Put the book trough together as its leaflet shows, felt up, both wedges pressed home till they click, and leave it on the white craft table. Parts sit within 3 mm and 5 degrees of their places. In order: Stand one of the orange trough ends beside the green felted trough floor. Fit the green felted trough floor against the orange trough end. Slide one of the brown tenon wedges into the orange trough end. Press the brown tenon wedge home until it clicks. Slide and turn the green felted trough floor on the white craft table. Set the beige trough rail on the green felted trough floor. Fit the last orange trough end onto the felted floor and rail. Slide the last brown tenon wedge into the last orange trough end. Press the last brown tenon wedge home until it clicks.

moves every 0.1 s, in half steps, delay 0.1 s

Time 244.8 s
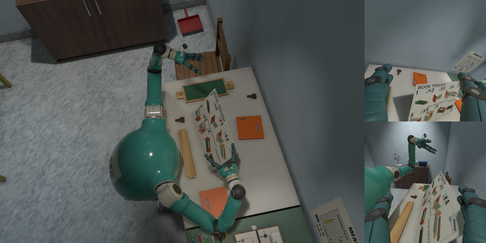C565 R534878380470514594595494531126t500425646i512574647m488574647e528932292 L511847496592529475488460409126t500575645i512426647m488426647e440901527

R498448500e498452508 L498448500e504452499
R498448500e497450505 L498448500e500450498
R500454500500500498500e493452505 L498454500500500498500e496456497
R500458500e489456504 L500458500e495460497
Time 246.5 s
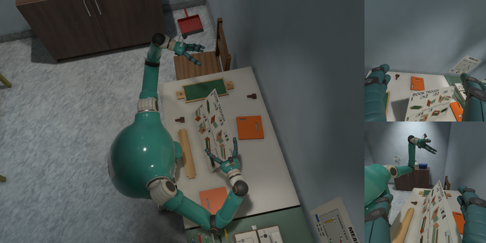C565 R535862380470514594595495531126t500425646i512574647m488574647e523914294 L512830496592530474488460409126t500583641i512418643m488418643e439883526

Lt500512490
hold
hold
hold
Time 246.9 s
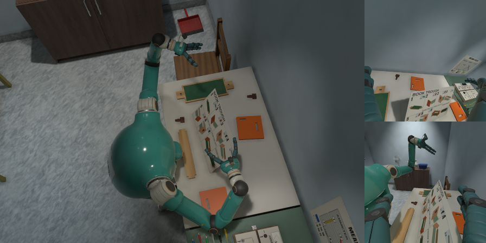C565 R534862380470514594595495531126t500425646i512574647m488574647e523914294 L512830496592530474488460409126t500602626i512398629m488398629e439883526

Rt500499499i500502499m500502499
Rt500492496i500509496m500509496
Rt500482489i500518490m500518490
Rt500477483i500524485m500524485
Rt500481484i500520485m500520485
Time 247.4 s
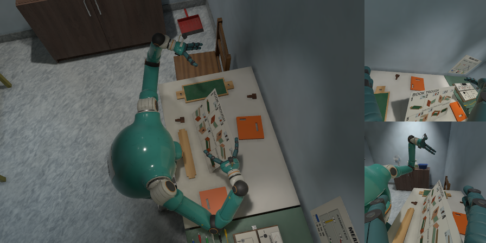C565 R534861380470514594595495531126t500409636i512590638m488590638e523914294 L512830496592530474488460409126t500602626i512398629m488398629e439883526

hold
Ri500506495m500506495
hold
hold
Rt500501501i500499501m500499501 L516498499495502503500t500499500
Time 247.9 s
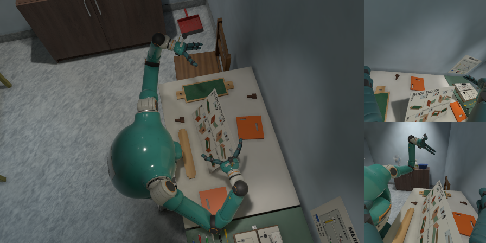C565 R534861380470514594595495531126t500398626i512602629m488602629e523914294 L512830496592530474488460409126t500602626i512398629m488398629e439883526

Rt500505504i500495504m500495504 L535498497488504508500t500495504i500504503m500504503
Rt500503503i500496503m500496503 L562496494481510515500t500497503i500504502m500504502
Rt500504504i500497503m500497503 L585494491474514519500t500495504i500504503m500504503
Rt500512508i500490506m500490506 L598494487469514520500t500488508i500509506m500509506
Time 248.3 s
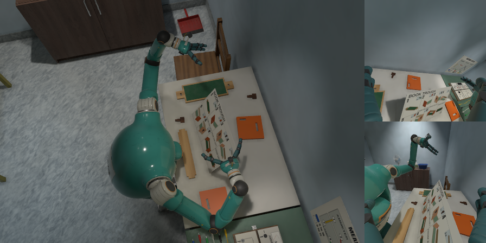C565 R534861380470514594595495531126t500402628i512599631m488599631e523914294 L520829495589533468487452413126t500599628i512401631m488401631e440879526

Rt500502501i500499500m500499500 L600494489467514520500t500497502i500500499m500500499e503414495
Rt500508505i500495503m500495503 L573496494475510515500t500493505i500505503m500505503e498422491
Rt500495496i500503497m500503497 L543496498484506509500t500505497i500498498m500498498e498444491
Rt500495497 L531500496491504506500
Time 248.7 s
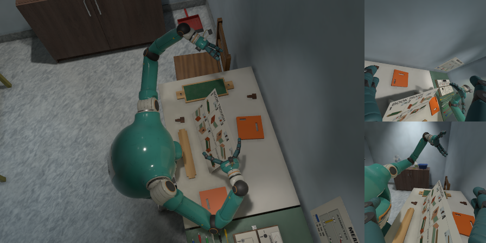C565 R535862380470514594595495531126t500409634i512594634m488594634e523915294 L540829493579537451488432428126t500591634i512406634m488406634e441859525

L529494498491502502500e502462492
R500502500 L531500498491502504500e512468492
L529498500491504506500e524480494
L526496501491504506500e535500499
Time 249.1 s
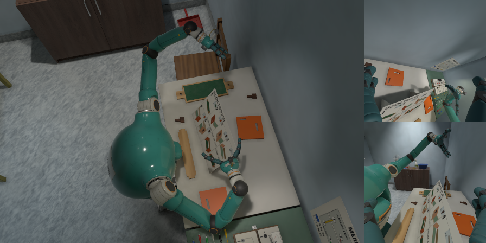C565 R534862380470514594595495531126t500403630i512595633m488595633e523914294 L545828492576537447489427433126t500596631i512404633m488404633e442853524

L541496498486506507500e573528500
L564498494481508513500e618542491
L578498489478510516500
L564498488481510513500
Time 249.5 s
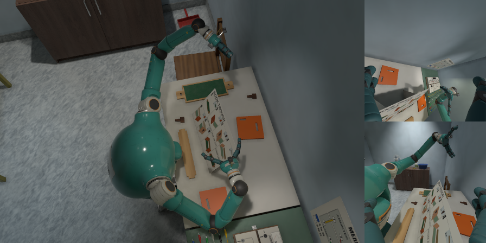C565 R534862380470514594595495531126t500403630i512595633m488595633e523914294 L557827492570536438491418443126t500597630i512404633m488404633e465858521

L540498494488506508500
L516498499
L502498500498500502500
hold
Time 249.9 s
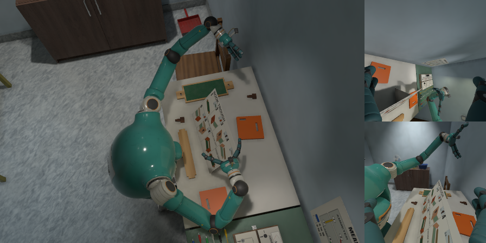C565 R534862380470514594595495531126t500403630i512595633m488595633e523914294 L564827490565534433494414450126t500597630i512404633m488404633e472858518

L500500500
B500500499
B499499493
B497499483
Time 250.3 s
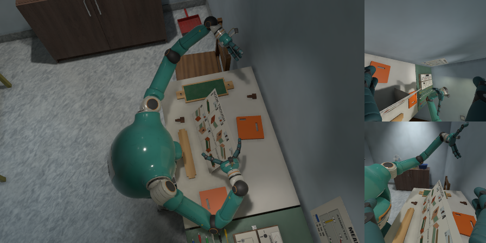C565 R534862380470514594595495531126t500403630i512595633m488595633e522914293 L564827490565534432494413451126t500597630i512404633m488404633e473858518

B495498471
B493497460
B492496451
B490495443
